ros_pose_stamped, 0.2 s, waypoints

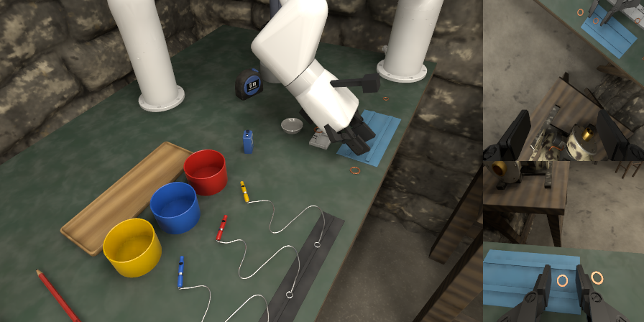R 353 109 38, 41 62 -67, 83 -55 0, 36. L 453 324 229, 6 -15 -99, -100 2 -7, 89. Camera 834 -130 470, -72 0 -69, 8 99 -9
right_pose: {position: {x: 0.3528, y: 0.1088, z: 0.0382}, orientation: {x: -0.804, y: -0.432, z: -0.360, w: 0.194}}
right_gripper: {position: 0.0359}
left_pose: {position: {x: 0.4528, y: 0.3242, z: 0.2292}, orientation: {x: 0.694, y: -0.715, z: 0.076, w: 0.030}}
left_gripper: {position: 0.0890}

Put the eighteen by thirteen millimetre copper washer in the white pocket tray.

right_pose: {position: {x: 0.3519, y: 0.1088, z: 0.0302}, orientation: {x: -0.804, y: -0.432, z: -0.360, w: 0.194}}
